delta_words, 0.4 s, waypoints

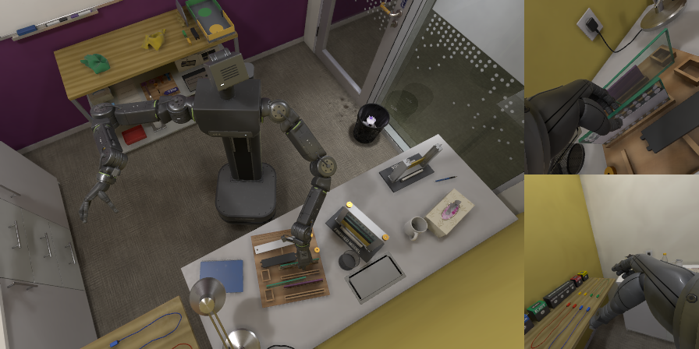R -581 995 326, 25 53 -81, -86 -26 -44, 81, tips 13 -10 103, 18 89 104, 3 90 105, -11 90 102, -24 88 86. L 146 1434 241, 0 100 0, -18 0 98, 14, tips 13 -26 104, 20 -53 105, 5 -53 105, -9 -34 56, -18 -33 50. Base. Camera 2291, -2 90 43, 100 2 0

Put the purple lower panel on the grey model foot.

R right 0 L right 0 close 14t500492501i500509501m500509500r500500501l500501500 B500500500
